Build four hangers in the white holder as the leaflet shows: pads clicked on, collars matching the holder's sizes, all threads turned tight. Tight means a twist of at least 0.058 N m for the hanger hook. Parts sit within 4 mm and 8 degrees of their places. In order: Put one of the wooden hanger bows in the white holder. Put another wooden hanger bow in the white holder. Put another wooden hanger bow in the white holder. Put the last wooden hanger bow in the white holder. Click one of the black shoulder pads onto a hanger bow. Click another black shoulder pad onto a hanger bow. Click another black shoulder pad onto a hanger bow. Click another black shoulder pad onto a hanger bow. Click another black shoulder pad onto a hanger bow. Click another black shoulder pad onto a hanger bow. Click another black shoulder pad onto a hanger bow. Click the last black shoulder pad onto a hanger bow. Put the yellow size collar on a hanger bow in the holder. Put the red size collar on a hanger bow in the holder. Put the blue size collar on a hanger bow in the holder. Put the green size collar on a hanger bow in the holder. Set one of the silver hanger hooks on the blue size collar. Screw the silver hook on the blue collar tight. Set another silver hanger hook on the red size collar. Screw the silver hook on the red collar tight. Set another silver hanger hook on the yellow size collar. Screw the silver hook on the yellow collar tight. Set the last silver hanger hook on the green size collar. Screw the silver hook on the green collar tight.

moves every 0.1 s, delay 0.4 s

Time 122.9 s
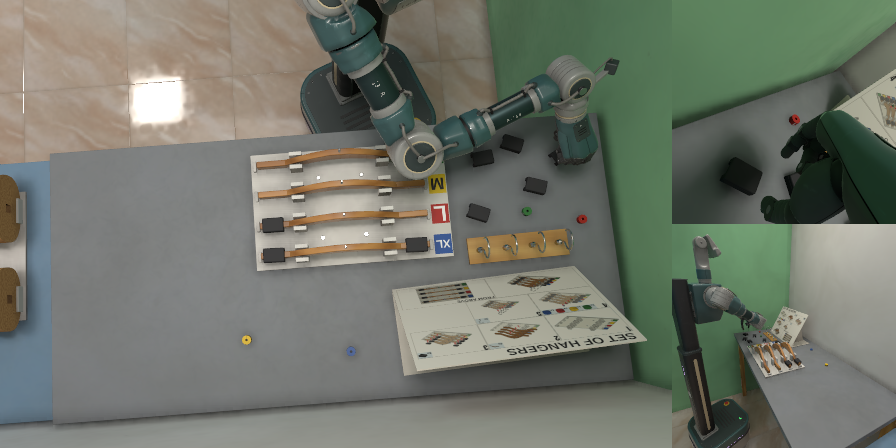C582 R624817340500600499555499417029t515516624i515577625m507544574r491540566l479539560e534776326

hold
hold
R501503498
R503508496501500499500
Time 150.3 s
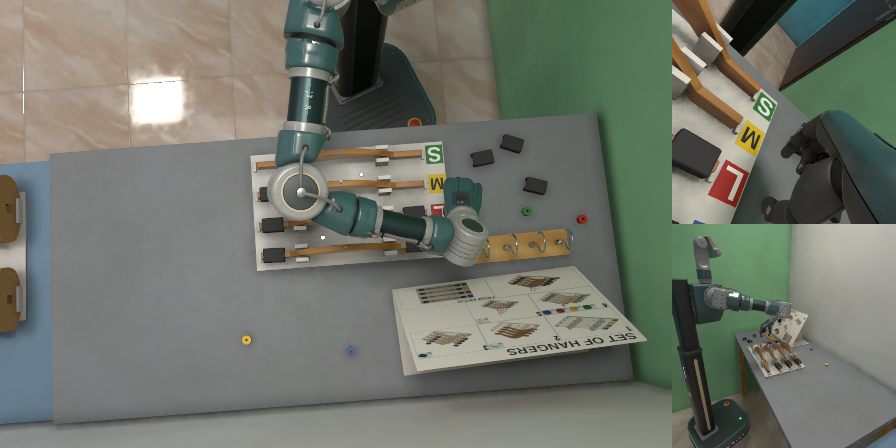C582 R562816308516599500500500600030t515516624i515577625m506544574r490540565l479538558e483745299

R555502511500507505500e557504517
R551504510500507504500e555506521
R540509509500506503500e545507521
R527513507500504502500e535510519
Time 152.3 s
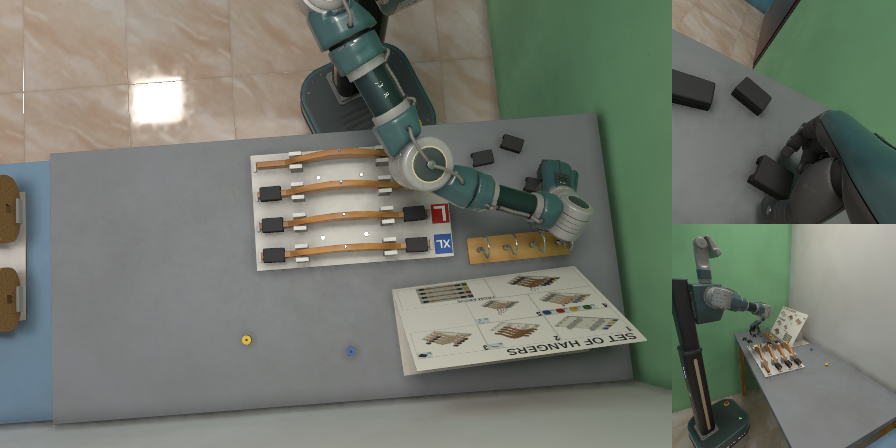C582 R611831321500600500523500597030t515516624i515577625m506544574r490540566l479539560e533758315

hold
Rt500505500i500495500
Rt500511500i500489500
Rt500512500i500488500
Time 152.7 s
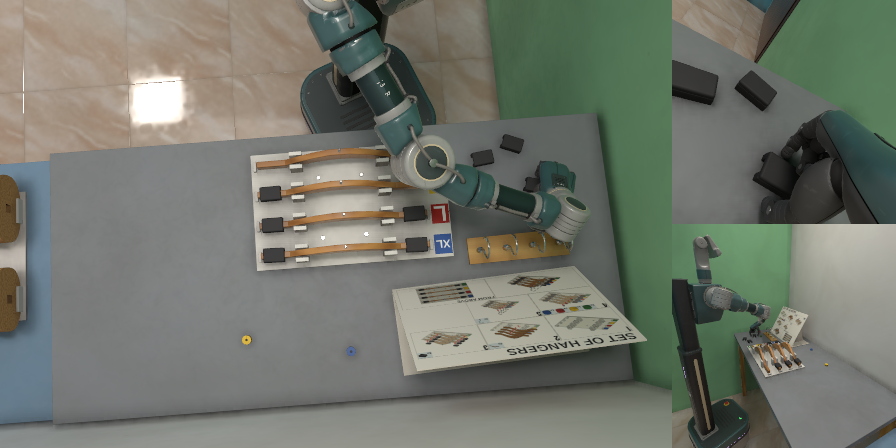C582 R611834321500600500523500597030t515516624i515577625m506544574r490540566l479539560e534760316

Rt500511500i500489500
Rt501502499i501496499
Rt501509497i502489496m500500497r500500498l500500498
Rt502516495i503482494r500500497l501500497
Rt501519495m500500497
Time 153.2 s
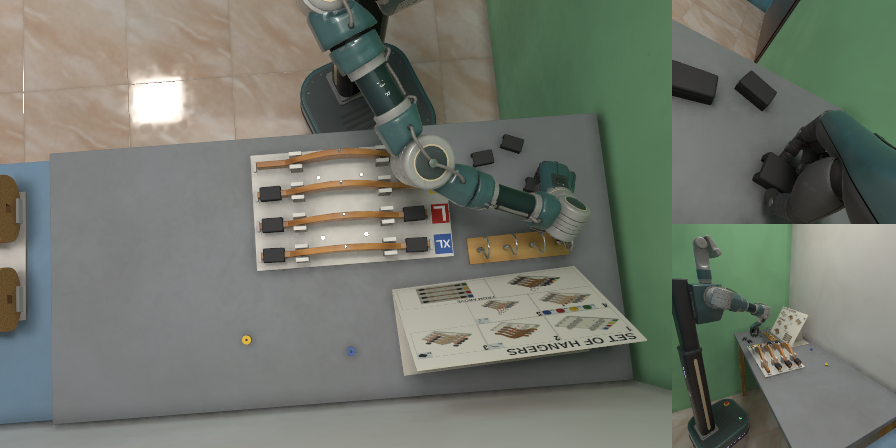C582 R611834321500600500523500597017t515525624i515569626m506544574r490540566l479539560e534760316

Rt501520495i502483495m500500497r500500497l501501497
Rm500500497r500500497
Rt502519495i502482495m500500497l500500498
Rm500500497r500500497l500500498
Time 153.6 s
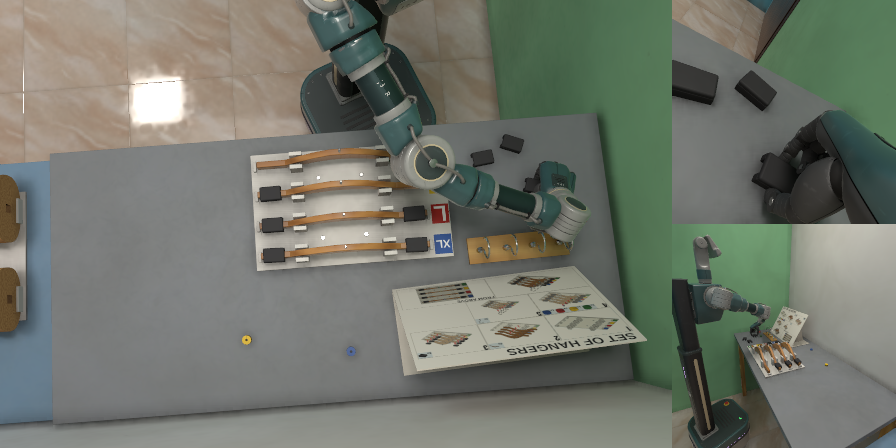C582 R611834321500600500523500597015t515525624i516566625m506544571r490540564l479539558e534760316

hold
R499497501m500500497r500501497l500501498
R499493501
R496487501m500500497r500501498l500501498
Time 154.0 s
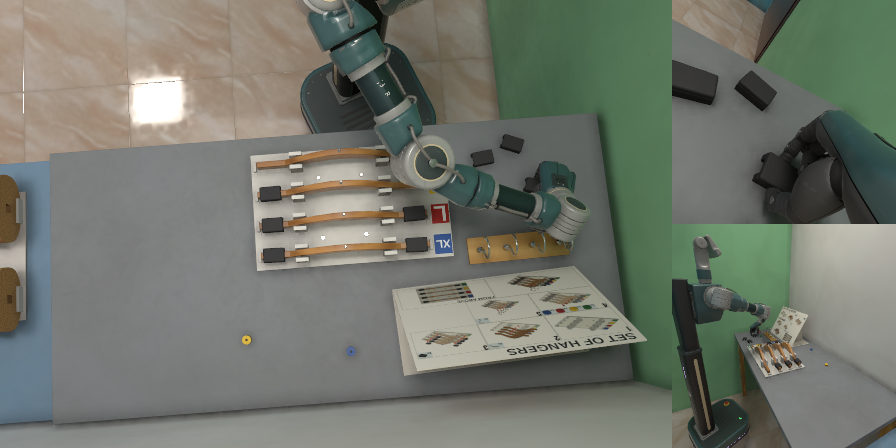C582 R611834321500600500523500597015t515526624i515567625m506544568r490540561l479539555e534760316

R489482502499499500500
R477481502499497500500
R465484502498495501500m500501499r500501499l500501499e465490480
R455488501497494501500e459488479
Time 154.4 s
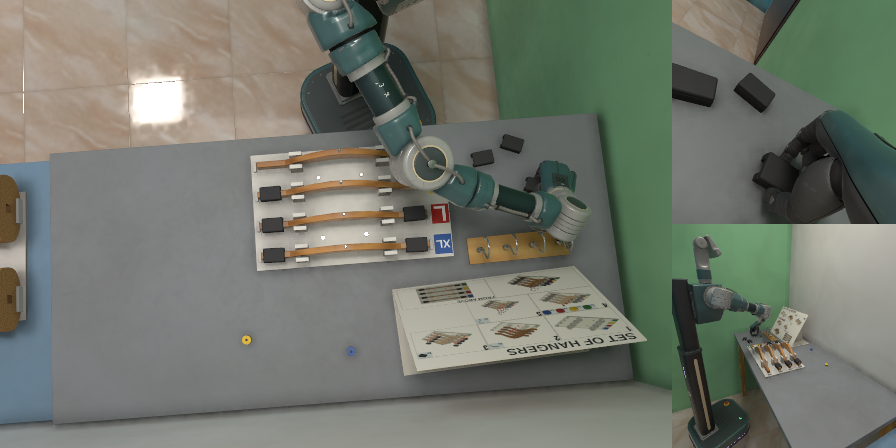C582 R610832321500600500523500597015t515526624i515567625m506544565r490541558l479540553e534759315

R450491502497494501500e455489481
R448493503498494501500e453492485
R447494503498493501500e454491488
R447494503497493501500
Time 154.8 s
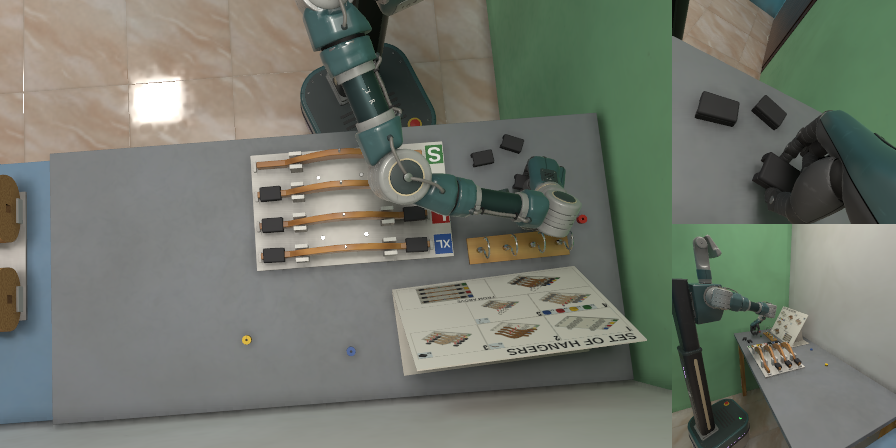C582 R600825321500600497518503598015t515526624i515567625m506544563r490542557l478541551e523756308

R448493503497493501500
R448493503497493501500
R448493502497493501500e456487499
R449494502497493501500
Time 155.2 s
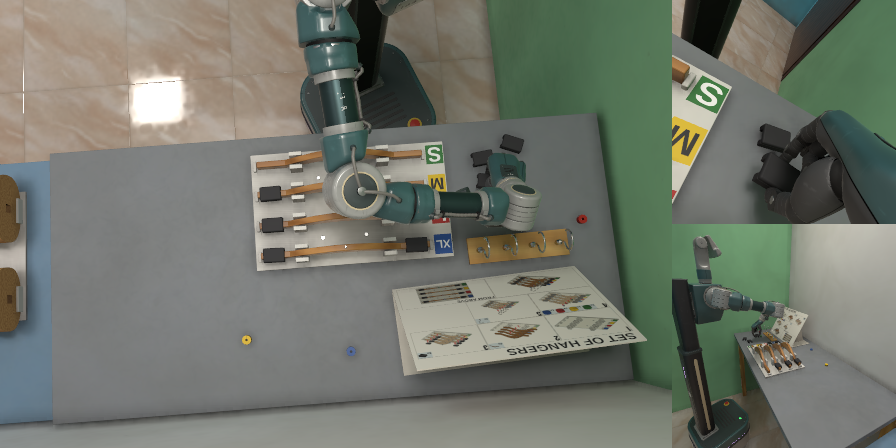C582 R577822321500600493509507599015t515526624i515567625m506545563r490542556l478542551e504751301

R450495503497494501500
R456499503497495501500
R467503502498496500500
R480507501499497500500
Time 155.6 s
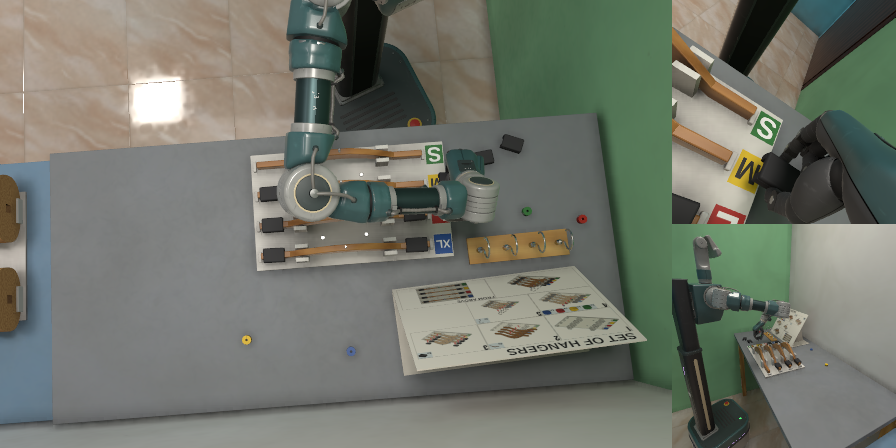C582 R555819321501599488499512599015t515526624i515567625m506545563r490542556l478542551e484747299

R491508501
R498506501
R500503501500500501500
hold
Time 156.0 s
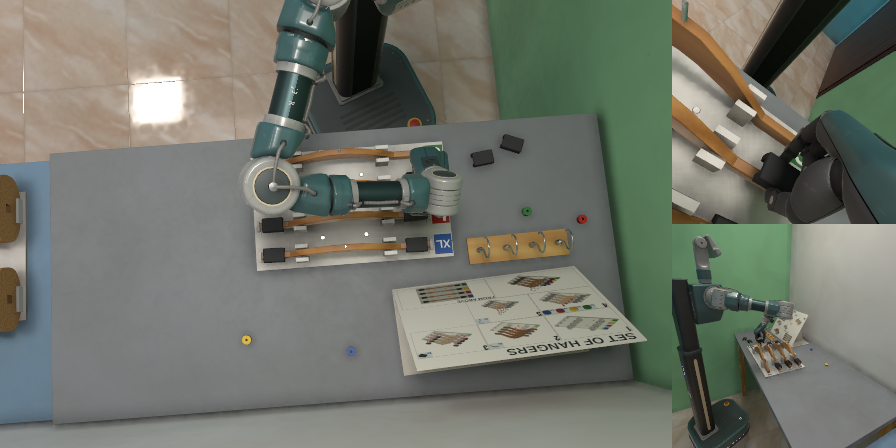C582 R539819321502599485492515599015t515526624i515567625m506545563r490542556l478542551e468744301

hold
hold
R501500502
R501501502
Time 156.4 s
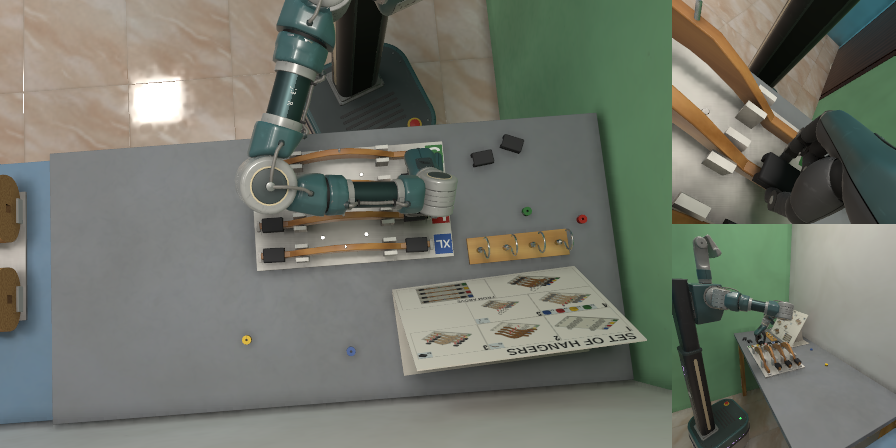C582 R537822321501599485491515598015t515526624i515567625m506545563r490542556l478542551e466745302

R502503501
R502504501500499500500
R502505501
R501505501
R500504499
R500502498
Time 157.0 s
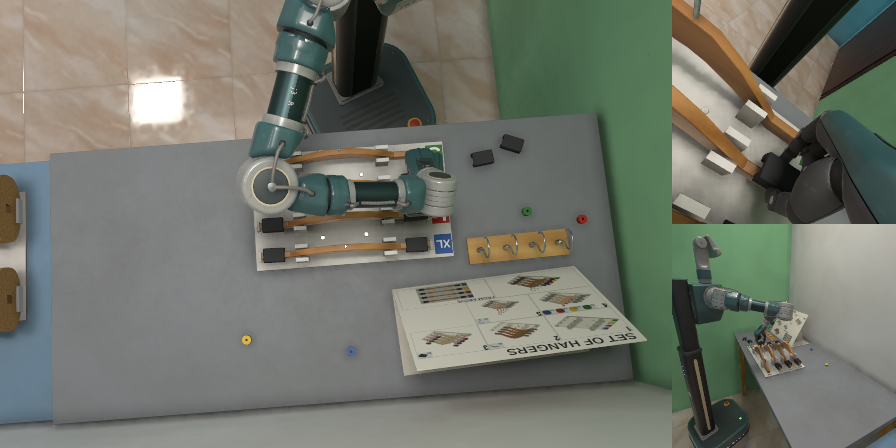C582 R538822321501599485491515598015t515526624i515567625m506545563r490542556l478542551e467745302

R501501498501500500500
R501501498503500501500
R501502498506500501500e504501499
R501502498509500501500
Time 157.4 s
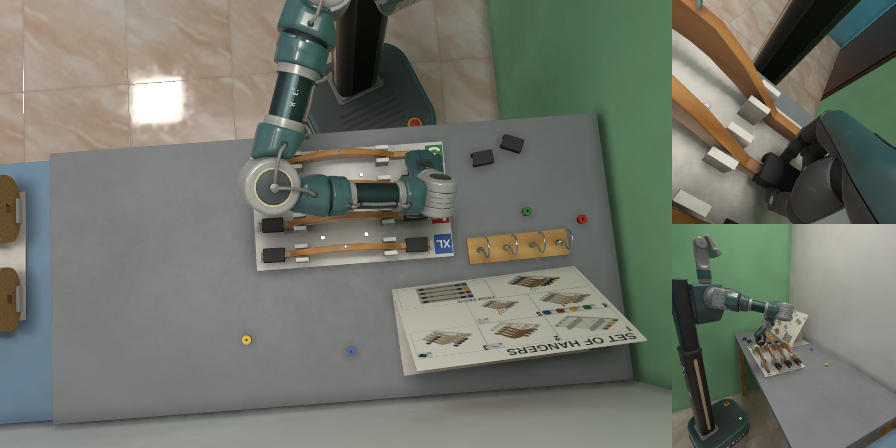C582 R538824320501599485490515598015t515526624i515567625m506545563r490542556l478542551e467746302

R500502499509500500500
R500502500507500500500
R500501501504500500500
hold
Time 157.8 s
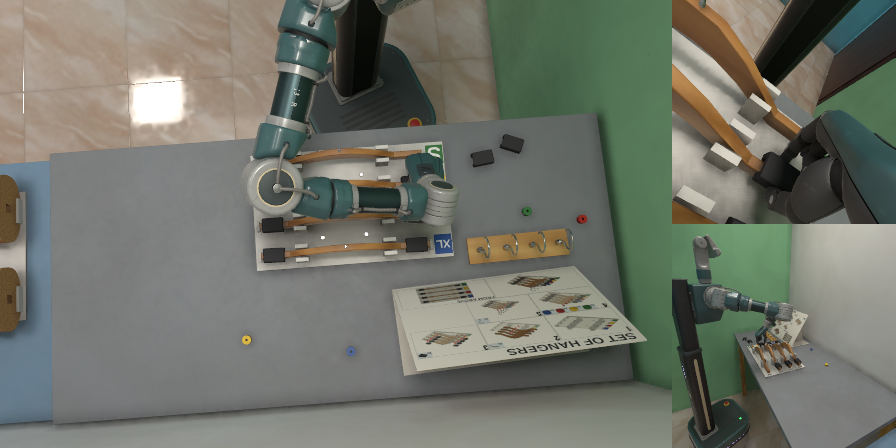C582 R538825320500600491490508599015t515526624i515567625m506545563r490542556l478542551e469747302

hold
R501501502t501522493i504476492r499501500
R502503502t503536485i507464483m500500501l500500501
R500503502t504541480i508459478
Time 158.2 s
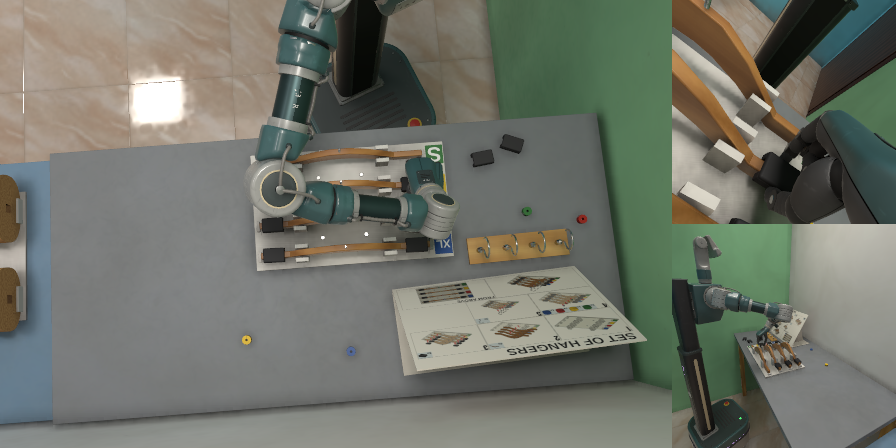C582 R538826320500600501490499600015t515526624i515567625m506545563r490542556l478542551e469748302

R498502501t505543479i509458477
R498502501l501500499
R500503501i508457477m500500499r500500499
R501507502
R500510502
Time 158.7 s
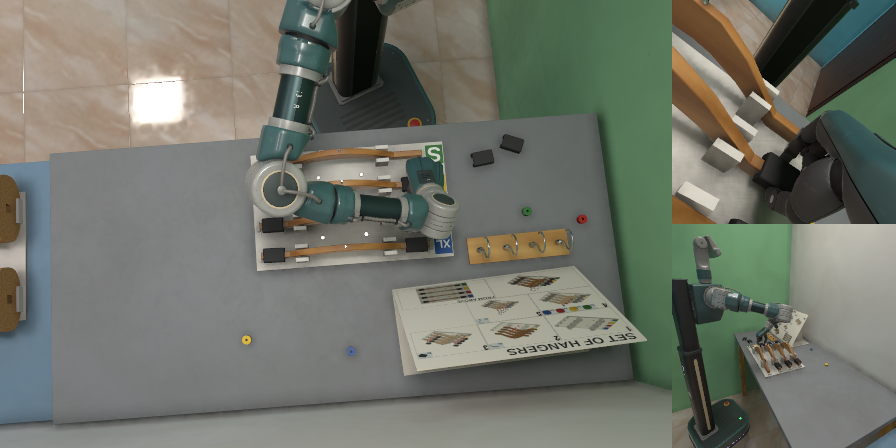C582 R538827320500600501490499600014t515527624i515567625m506545563r490543556l478542551e470749302

R500510502
R500509502500500501500
R500505502
R500500502
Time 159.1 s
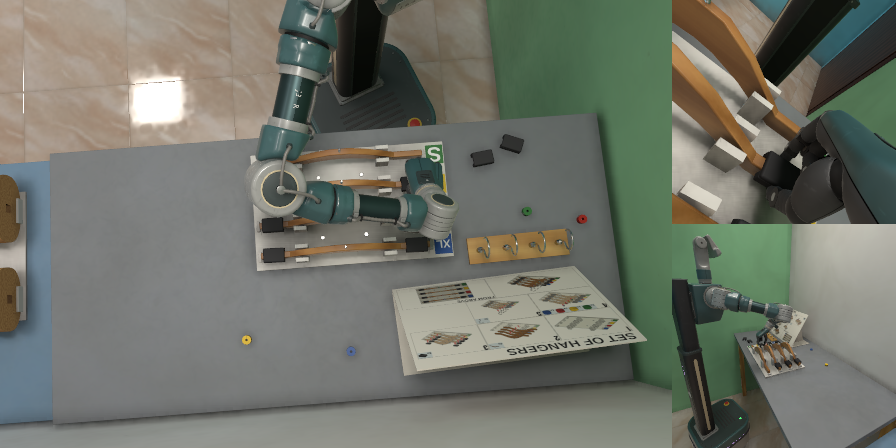C582 R538827320500600500490500600013t515528624i515568625m506545563r490543556l478542551e470749302

R500496502500496500500
R500493502500494500500
R500493502499502500500
R500495502499511500500e492494501
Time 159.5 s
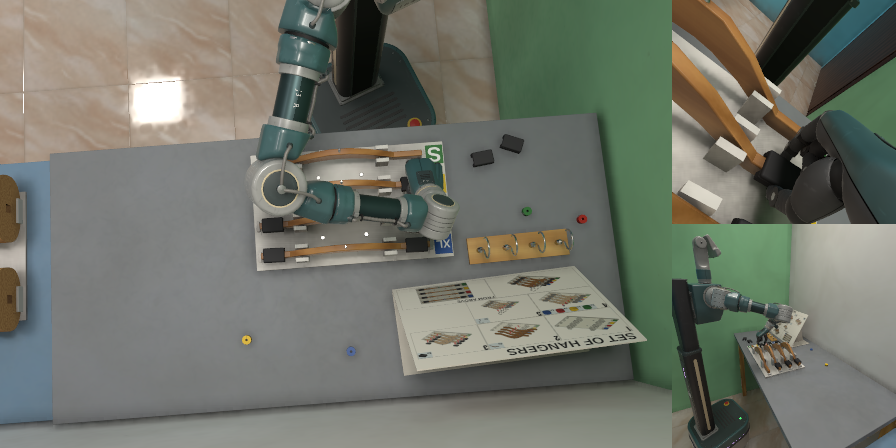C582 R538827320500600501490499600013t515528623i515568625m506545562r490543556l478542551e470750302

R500498502500507500500e494497501
R501499502500498500500
R501500502500495500500
hold
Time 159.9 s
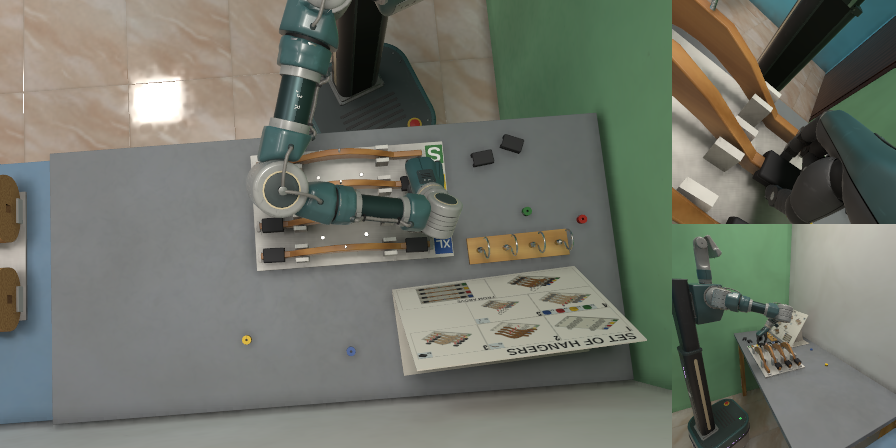C582 R538826320500600500488500599013t515528624i515568625m506545562r490543556l478542551e470749302

hold
R500503502t504532487i505465486
R500506502t501512497i501487497
Rt500499500i500501500
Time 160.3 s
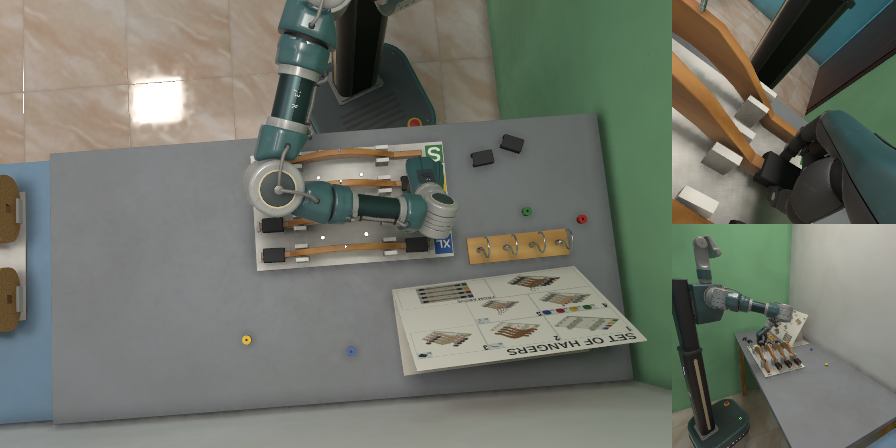C582 R538825320500600500491500600013t514528624i516568625m506545562r490543556l478542551e469748302

Ri499502500
Rt500499500i500502500
Ri500502500
R501496501t500494500i500506500m500500502r500499501l500499501
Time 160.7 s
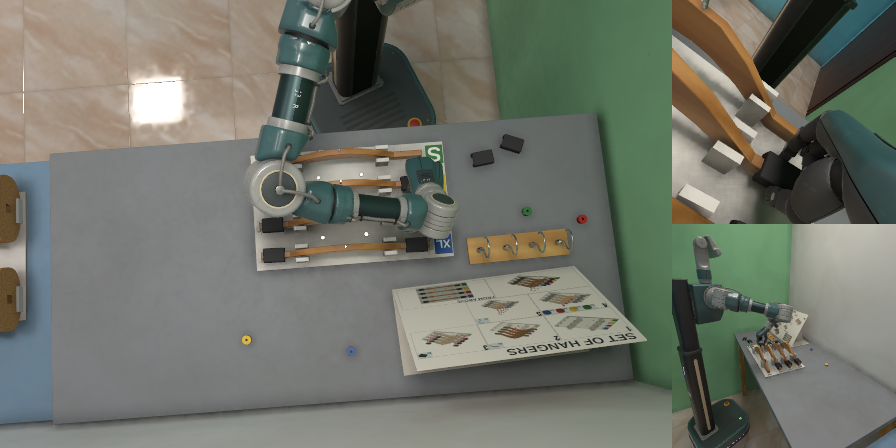C582 R538826320500600501491499600014t515527624i516568625m506545562r490543556l478542551e469749302

R501491501t500489500i500509500m500499506r500497503
R502482501t501491500i500506500m500499508r500498506l500499504
R505477503t501496500i500502500m500499507r500499504l500499504
R515477506500499500500m500500506r500500503l501499506e511490495
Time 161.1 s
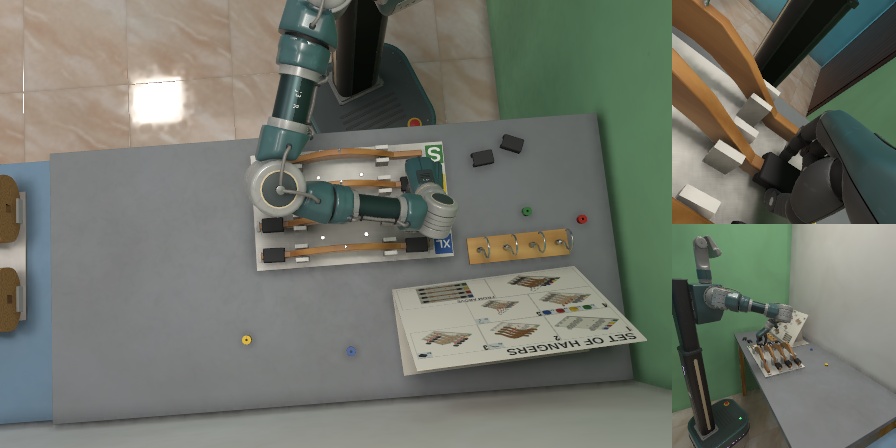C582 R538827320500600500491500600019t514524624i515571625m506545562r490543556l478542551e469749302

R527482509500497500500t500501500r500500502l501499504
R540491512500496500500l501499504
R549498515500496500500m500500501r500500502l500500502
R553501516500496500500r500500502e554506497
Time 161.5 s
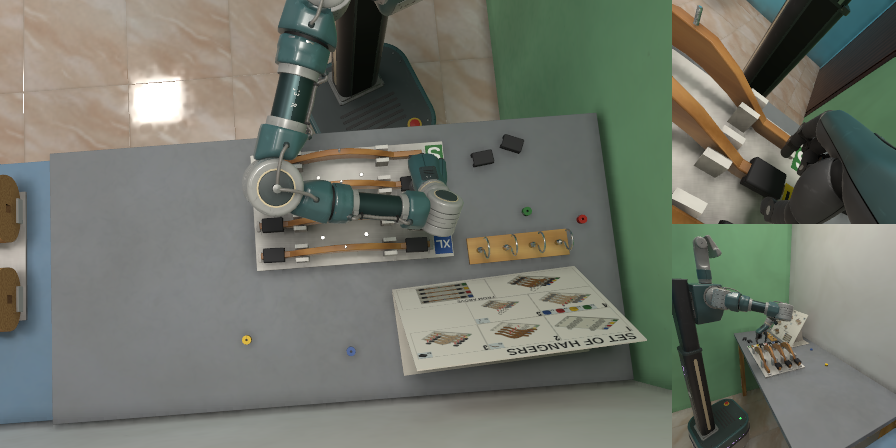C582 R539819321500600500490500600030t515515624i515578625m506543571r490540561l478540555e469747302

R553501516499496500500r500500502l500500501e555504500
R550502516499496500500r500500502e553505504
R546505516500496499500e549509508
R536509512500497499500e538510509
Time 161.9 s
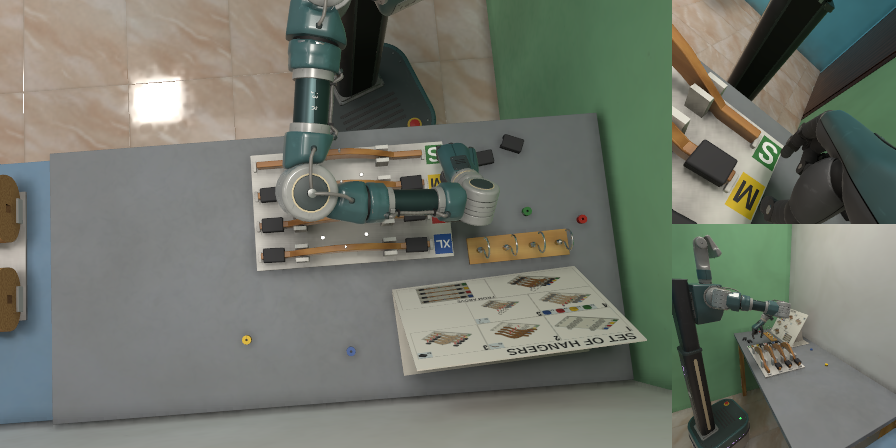C582 R556816326500600501485499599029t515516624i515577625m506543574r490540563l478539559e483747299

R524514508500498499500e527509508
R512514504
R504511502
R500506501499500500500
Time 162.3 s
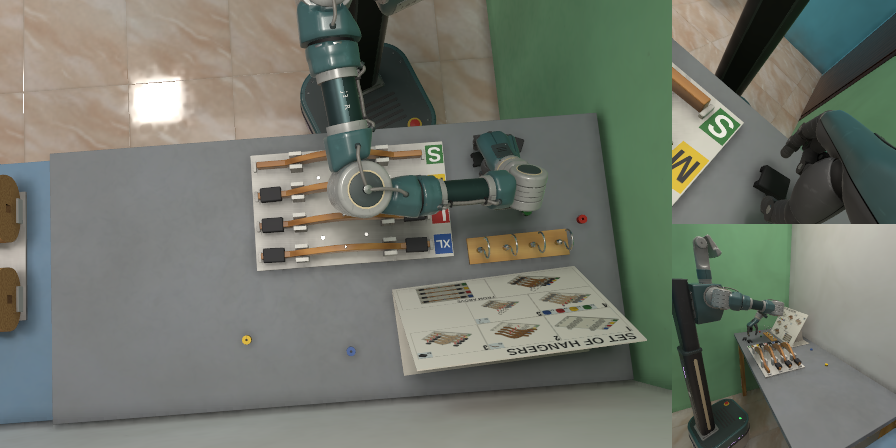C582 R577818332500600500479500598029t515516624i515577625m506543574r490540566l478539560e506749301

hold
hold
R500503504
R499508507
